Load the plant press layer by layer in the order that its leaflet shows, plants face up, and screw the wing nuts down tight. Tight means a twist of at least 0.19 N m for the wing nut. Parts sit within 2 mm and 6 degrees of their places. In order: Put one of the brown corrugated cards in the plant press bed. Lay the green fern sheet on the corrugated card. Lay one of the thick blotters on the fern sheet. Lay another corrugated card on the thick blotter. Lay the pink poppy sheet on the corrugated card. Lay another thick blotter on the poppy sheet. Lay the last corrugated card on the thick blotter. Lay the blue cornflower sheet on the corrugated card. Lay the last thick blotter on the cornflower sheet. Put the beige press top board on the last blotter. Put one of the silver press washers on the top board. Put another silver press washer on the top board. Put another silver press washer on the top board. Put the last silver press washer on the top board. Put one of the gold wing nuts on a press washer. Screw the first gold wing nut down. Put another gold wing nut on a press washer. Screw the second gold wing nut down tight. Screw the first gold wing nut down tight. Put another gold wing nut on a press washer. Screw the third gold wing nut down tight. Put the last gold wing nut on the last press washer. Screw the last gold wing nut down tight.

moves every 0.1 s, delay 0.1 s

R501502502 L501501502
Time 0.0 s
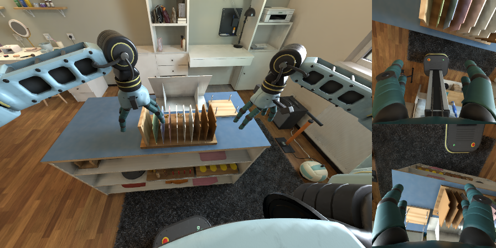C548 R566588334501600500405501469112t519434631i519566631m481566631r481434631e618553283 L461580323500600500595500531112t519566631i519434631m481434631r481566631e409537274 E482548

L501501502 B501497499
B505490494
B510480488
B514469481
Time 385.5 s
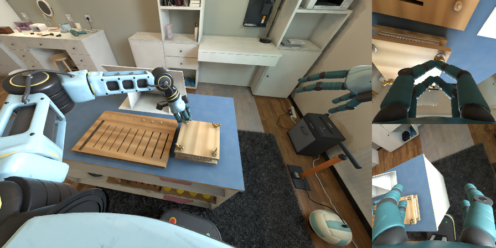C551 R603561328488582557588535467112t519434631i519566631m481566631r481434631e624547228 L499610348540592501497500600000t518507629i519497629m481495630r481505630e411550309 E517550

L493508517t501481490i500527481m500529480r500471480
L496508527500500500500t501480489i500528480m500530479r500470479e512500506
L504507532t501498499i500505498m500507497r500493497
L513507528t500489494i500517490m500519489r500481489
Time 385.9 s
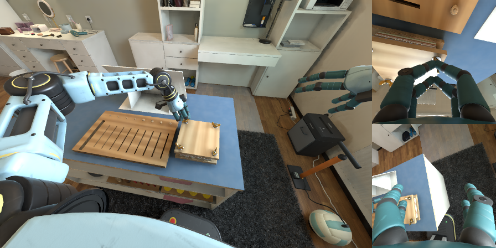C551 R603561329488582557588535467112t519434631i519566631m481566631r481434631e624547229 L498610355540591501496501600000t518507629i519497629m481495630r481505630e414550311 E517550

L520507517t500490495i500516491m500518490r500482490
L523501503t500491496i500514492m500516491r500484491
L521499487t500491496i500515492m500517491r500483491
L516499476t500490495i500516491m500518490r500482490
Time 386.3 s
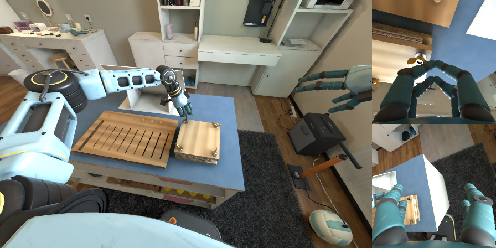C551 R603561328488582557588535467112t519434631i519566631m481566631r481434631e624547227 L503612358540592501497501600000t518507629i519497629m481495630r481505630e419550313 E517550

L508501469t500489495i500517490m500520489r500481489
L499501467t500488494i500518489m500521488r500479488
L490502470t500487494i500519489m500522487r500478487
L482501478t500487493i500520488m500522486r500478486
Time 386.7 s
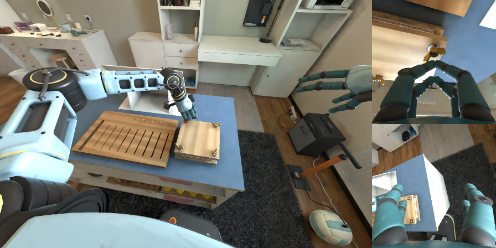C551 R603561328488582557588535467112t519434631i519566631m481566631r481434631e624547228 L506612349540592502497500600000t518507629i519497629m481495630r481505630e416549312 E517550

L477501492t500493496i500512493m500514492r500486492
L475501505t500492496
L479502518t500485492i500522485m500525484r500475484
L485502527t501484491i500524484m500526482r500474482
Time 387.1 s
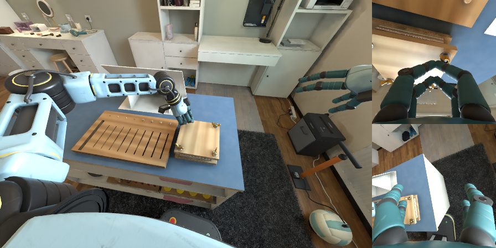C551 R603561328488582557588535467112t519434631i519566631m481566631r481434631e624547228 L498612348540591501497500600000t518507629i519497629m481495630r481505630e410550309 E517550

L496502532t501483491i500525483m500528481r500472481
L507501531t500482491i500526483r500472481
L516501523t500482490i500527481m500529480r500471480
L521500512i500527480m500529478r500471478
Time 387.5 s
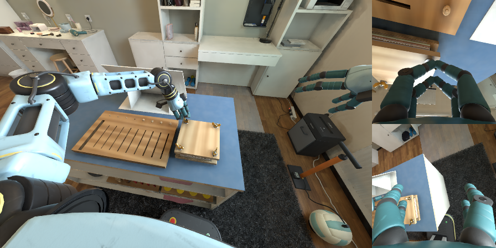C551 R603561328488582557588535467112t519434631i519566631m481566631r481434631e624547228 L498612356540592500497501600000t518507629i519497629m481495630r481505630e416551312 E517550

L521500496t500488493i500520486m500522485r500478485e516494506
L518501485t500494497i500511493m500513492r500487492
L512501484t500501500i500501499m500503498r500497498
Lt500503501i500497501m500499500r500501500
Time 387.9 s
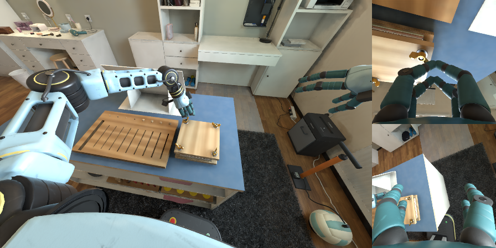C551 R603561328488582557588535467112t519434631i519566631m481566631r481434631e624547228 L505612355540592501497500600000t518509629i519497628m481494630r481506630e419550313 E517550

Li500497501
Lt500501500m500500499r500500499
Lt500495497i500505497m500508495r500492495
L500501498t500483490i500521485m500525483r500475483
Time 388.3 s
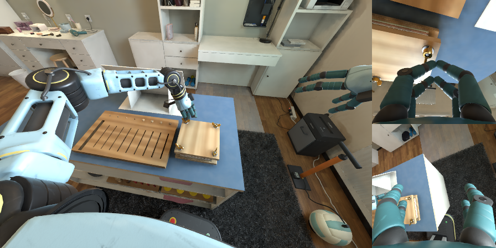C551 R603561328488582557588535467112t519434631i519566631m481566631r481434631e624547228 L505612354540592501497500600000t518511630i519497628m481493630r481507629e420549313 E517550

Lt500475483i500532472m500535470r500465470
Lt500482489i500524480m500527479r500473479
Lt500489494i500516488m500519487r500481487
L499501497t500496498i500507495m500510494r500490494
L501501488t500502501i500498501m500501499r500499499
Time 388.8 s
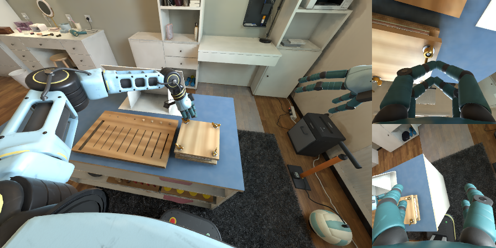C551 R603561328488582557588535467112t519434631i519566631m481566631r481434631e624547228 L506612354540591501497500600000t518508628i519498626m481495628r481505628e419549313 E517550

L501501478t500505502i500493503m500496501r500504501
L495501472
L488501473m500498501r500502501
L480501484t500488494i500515491m500518490r500482490
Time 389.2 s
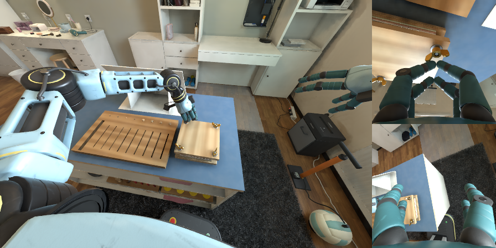C551 R603561328488582557588535467112t519434631i519566631m481566631r481434631e624547228 L505612348540592501497500600003t518513629i519494628m481492629r481508628e415549311 E517550

L476501496t500476486i500532476m500533476r500467476
L477502510t500472482i500535469m500535469r500465469
L481501521t501478487i500528477m500531474r500469474
L490502530t501484491i500520485m500524482r500476482
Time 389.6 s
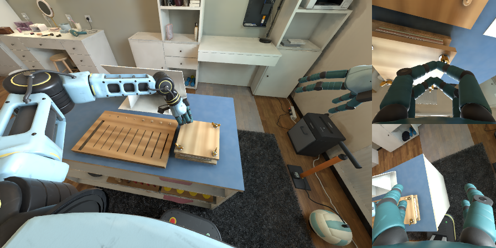C551 R603561328488582557588535467112t519434631i519566631m481566631r481434631e624547228 L499612347541591501497500600000t518508627i519499625m481495627r481505627e410549309 E517550

L499501533t501490495i500513491m500516489r500484489
L510501528t500497499i500504498m500507496r500493496
L518501519t500503502i500495502m500498501r500502501
L522500506t500505502i500493503m500495502r500505502
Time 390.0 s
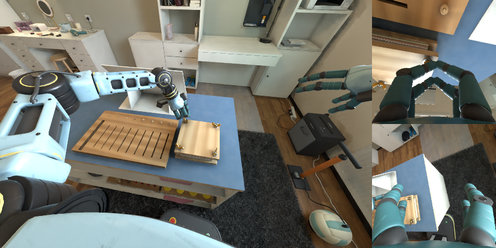C551 R603561328488582557588535467112t519434631i519566631m481566631r481434631e624547228 L499612358540592500497501600000t519510628i519497626m481494627r481506627e416551312 E517550

L523500493
L518501480t500495498i500505497m500508496r500493496
L512501471t500481491i500524485m500526484r500474484
L502501467t500472482i500534471m500537468r500463469e489492495
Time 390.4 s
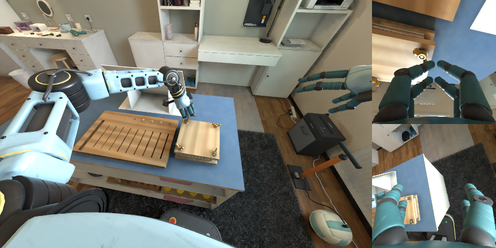C551 R603561328488582557588535467112t519434631i519566631m481566631r481434631e624547228 L505612355540592501497500600000t519510628i519497625m481494627r481506627e419550313 E517550

L493501468t500478486i500527478m500532474r500468475e482493492
L484501475t500484490i500519486m500524482r500476482e481493491
L478502486t500490495i500511494m500516490r500484490e479498490
L476501501t500496498i500502499m500508496r500493496
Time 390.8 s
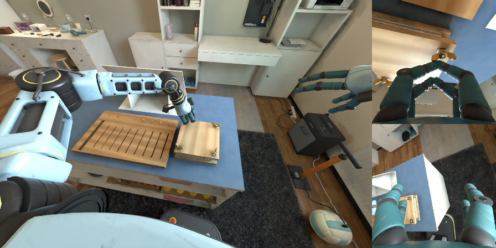C551 R603561328488582557588535467112t519434631i519566631m481566631r481434631e624547228 L503612346540591502496500600000t519510628i519501624m481495627r481505627e413548310 E517550

L478502513t500485492i500516489m500522485r500478485
L484502524t500475483i500529474m500535470r500466470
L492502531t500475484i500530474m500535470r500465471
L502501529t500475484i500530475m500535470r500465471
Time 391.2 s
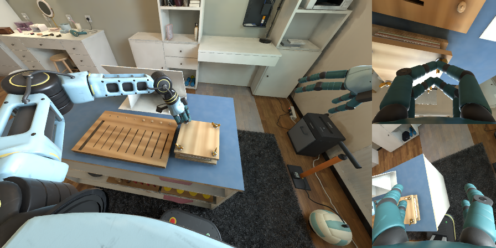C551 R603561328488582557588535467112t519434631i519566631m481566631r481434631e624547228 L497613350540591501497500600000t518509627i519500624m481495627r481505626e412550310 E517550

L508501523t500474484i500530476m500536470
L511501513r500464471
L509499506t500476486i500527479m500533474r500468474
L506494502500499500500t500482490i500520486m500527481r500474482
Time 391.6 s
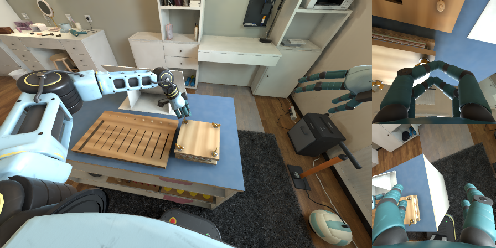C551 R603561328488582557588535467112t519434631i519566631m481566631r481434631e624547228 L499613357540592501497501600000t518509628i519501624m481495627r481504627e417550312 E517550

L502490499499495501500t500485492i500516489m500523485r500478485
L500489497494485505500t500492496i500507495m500513492r500488492
L498491494490473509500t500504501i500490503m500496500r500505500
L497495492486460513500t500511503i500479505m500485503r500516503
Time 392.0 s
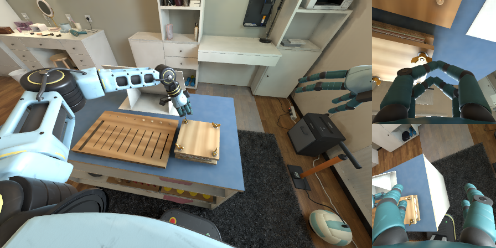C551 R603561328488582557588535467112t519434631i519566631m481566631r481434631e624547228 L500610357538593501488504599000t518510628i519499625m481494628r481505627e418548313 E517550

L497498491485451516500t500511503i500480505m500484503r500516503e522477504
L497500490485445518500t500507502i500487504m500489503r500511503
L497500490487443518500t500501501i500496502r500504502
L497500490491445518500i500500501m500500501r500500501
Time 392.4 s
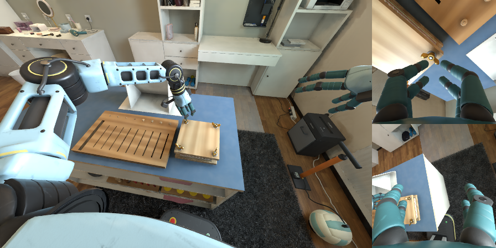C551 R603561328488582557588535467112t519434631i519566631m481566631r481434631e624547228 L499609355521598501438513578024t518520631i519480630m481480631r481520630e425541314 E517550

L497500491494449516500t500498500m500502500r500498500
L497501493497460513500i500502500r500498500
L498501495498472509500t500498500m500502500r500498500
L498501496499484505500
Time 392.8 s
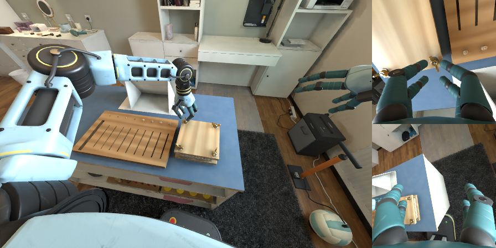C551 R603561328488582557588535467112t519434631i519566631m481566631r481434631e624547228 L498609352503600500406503534021t518519632i519481631m481481631r481519631e432538315 E517550

Li500501500r500499500
Lm500501500r500499500
Lt500499499i500501500
Lm500501500r500499500
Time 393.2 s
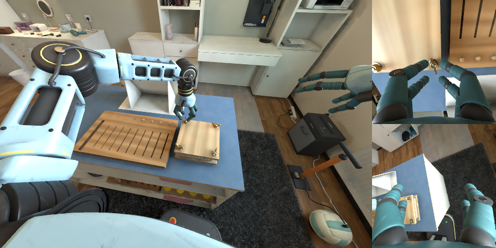C551 R603561328488582557588535467112t519434631i519566631m481566631r481434631e624547228 L498609352500600500403500524017t518516631i519483631m481483631r481517631e433537315 E517550

Li500501500m500501500r500499500
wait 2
L500503500500488500500
L500506500500476500500
L500512499500470500500
L500516499500474500500
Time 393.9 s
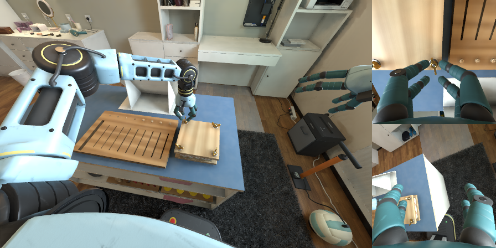C551 R603561328488582557588535467112t519434631i519566631m481566631r481434631e624547228 L498610352500600500401500510017t518516631i519484631m481484631r481516631e434537315 E517550

L499517499500483500500
L499516499t500496500i500504500m500505500r500495500
hold
L499506499t500496500i500504500m500505500r500495500
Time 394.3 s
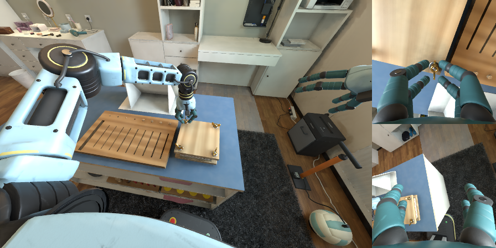C551 R603561328488582557588535467112t519434631i519566631m481566631r481434631e624547228 L498615352500600499400500491013t518514631i519485631m481486631r481514631e434539315 E517550

Lt500496500i500504500m500505500r500495500
Lt500496500i500504500m500505500r500495500
Lt500496500i500504500m500505500r500495500
Lt500501500i500504500m500501500r500495500
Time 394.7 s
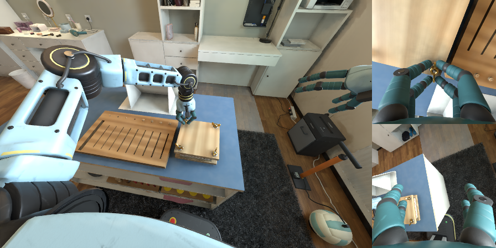C551 R603561328488582557588535467112t519434631i519566631m481566631r481434631e624547228 L498616352500600499400500491003t518510631i519490631m481491632r481509631e434539315 E517550

Li500504501r500500499
Li500502500r500501499
Lt500487494i500516491m500520490r500481490
Lt500476487i500531478m500535477r500465477
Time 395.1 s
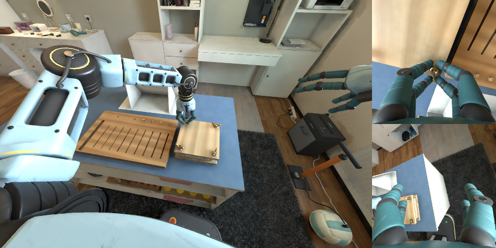C551 R603561328488582557588535467112t519434631i519566631m481566631r481434631e624547228 L498616352500600499400500491002t518511631i519493631m481491631r481509631e434539315 E517550

Lt500470480i500539465m500542463r500457463
L499500499500502500500m500542463
L499500499500512500500r500459464
L500500499500526500500t501472482
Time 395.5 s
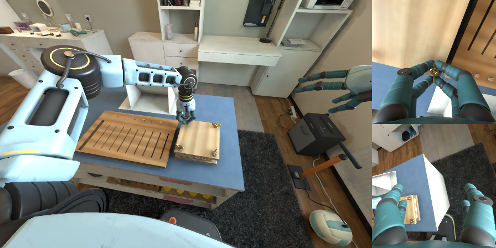C551 R603561328488582557588535467112t519434631i519566631m481566631r481434631e624547228 L498616352500600500400500494000t518508629i519495630m481493631r481506630e434539315 E517550

L499500499500544500500
L499500499500558500500
L499500499500567500500e498503500
L499500499500571500500
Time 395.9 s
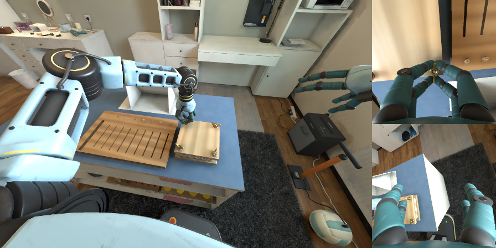C551 R603561328488582557588535467112t519434631i519566631m481566631r481434631e624547228 L498616352500600500412500548000t519507629i519494630m481493631r481506630e433541316 E517550

L499500499500572500500
L498500500500573500500
L498500500500572500500
L498500500500573500500
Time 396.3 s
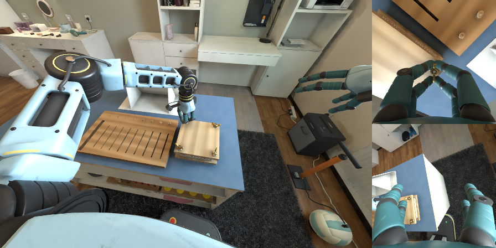C551 R603561328488582557588535467112t519434631i519566631m481566631r481434631e624547228 L498616352500600499473501596000t519507629i519494630m481493631r481506630e433543316 E517550

L498500500501573500500e499501500
L498501501501573500500
L498500501501573500500
L498500501500572500500
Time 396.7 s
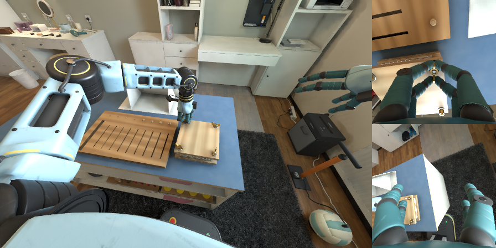C551 R603561328488582557588535467112t519434631i519566631m481566631r481434631e624547228 L498616352500600500552500586000t519507629i519494630m481493631r481506630e432544316 E517550

L499500501500573500500
L499501501500573500500
L499501501501573499500
L499500501501573499500t500474482i500539466m500542462r500458463e499500500
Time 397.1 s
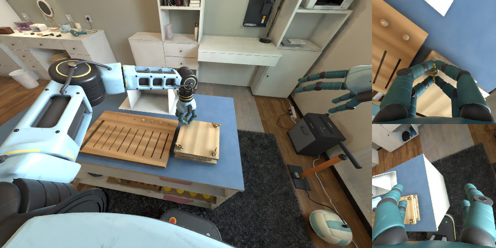C551 R603561328488582557588535467112t519434631i519566631m481566631r481434631e624547228 L498616352500600500599500512000t519507629i519494630m481494631r481507630e432547317 E517550

L499500501500573499500
L499501501500573500500
L499501500500573500500
L499501500500571500500
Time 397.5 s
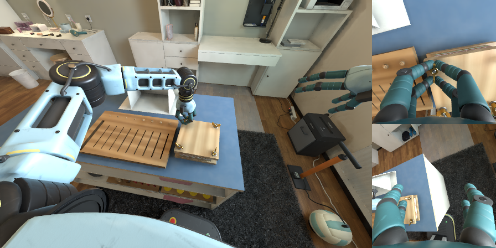C551 R603561328488582557588535467112t519434631i519566631m481566631r481434631e624547228 L498616352500600500577500437000t519507629i519494630m481494631r481507630e432547316 E517550

L500500499500563499500
L500500499500551499500
L500500499500533499500
L500500499500518500500
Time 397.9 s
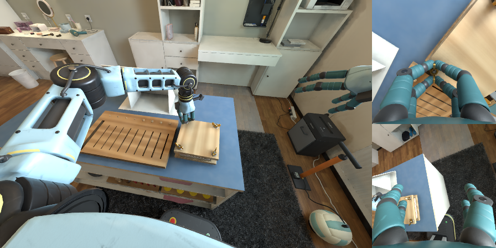C551 R603561328488582557588535467112t519434631i519566631m481566631r481434631e624547228 L498616352500600500537500407000t519507629i519494630m481494631r481507630e431549316 E517550

hold
hold
hold
Lt500474483
L500500499500508499500
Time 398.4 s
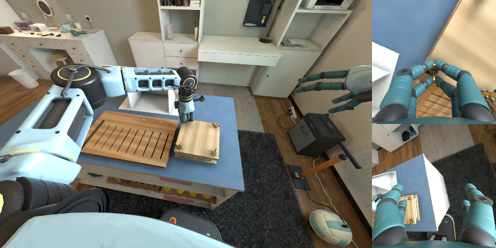C551 R603561328488582557588535467112t519434631i519566631m481566631r481434631e624547228 L498616352500600500531500405000t519507629i519494630m481494631r481507630e431549316 E517550

L500500499500522499500
L500501499500527500500
L500501498500522500500
hold
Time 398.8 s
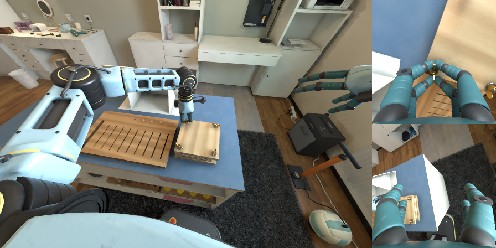C551 R603561328488582557588535467112t519434631i519566631m481566631r481434631e624547227 L498616352500600500509500400000t519507629i519494630m481494631r481507630e431549316 E517550

hold
hold
hold
L500500498500515500500e502496500
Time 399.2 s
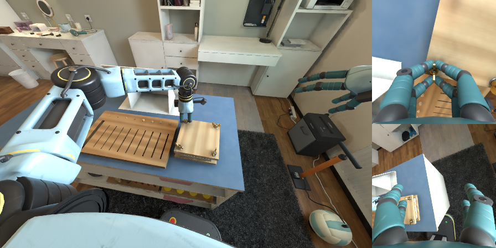C551 R603561328488582557588535467112t519434631i519566631m481566631r481434631e624547227 L498616352500600500505500400000t519507629i519494630m481494631r481507630e431549316 E517550

L500500498500527500500
L500501498500527500500
hold
hold
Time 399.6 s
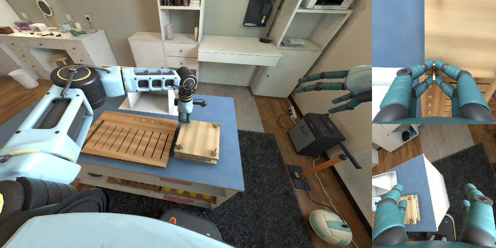C551 R603561328488582557588535467112t519434631i519566631m481566631r481434631e624547227 L498617352500600500481500402000t519507629i519494630m481494631r481507630e431549316 E517550

hold
hold
L500500498500515500500
L500501498500528500500
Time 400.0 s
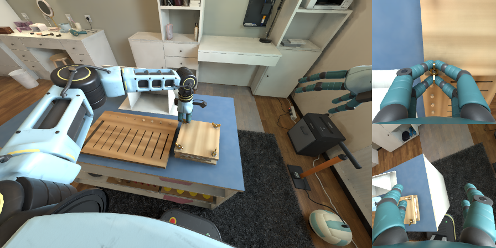C551 R603561328488582557588535467112t519434631i519566631m481566631r481434631e624547227 L498617352500600500477500403000t519507629i519494630m481494631r481507630e431549316 E517550

L500501498500528500500
Lt500475484i501539466r501458462
hold
hold
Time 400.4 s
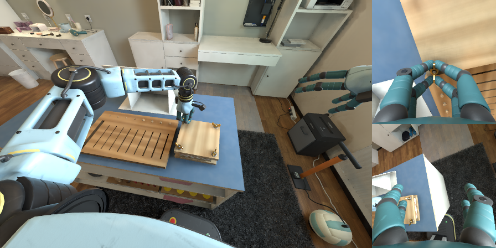C551 R603561328488582557588535467112t519434631i519566631m481566631r481434631e624547227 L498617352500600501455501411000t518507629i519494630m481494631r481507630e431550316 E517550

hold
hold
L500501497499515500500
L500501497499527500500
L500501497499527500500
